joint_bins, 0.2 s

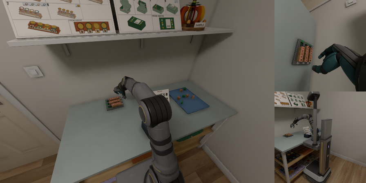R joints -1 23 0 87 27 30 -75, 619 44 192, 33 -27 -90, 65 76 1, 17, tips 13 18 104, 13 61 105, 5 36 62. Torso joints 471. Base. Camera 20 128 676, 74 -28 -61, -36 -93 0

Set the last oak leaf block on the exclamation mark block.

157 130 137 126 161 168 54 56 128 128 128 128 128 128 128 128 128 128 128 128 128
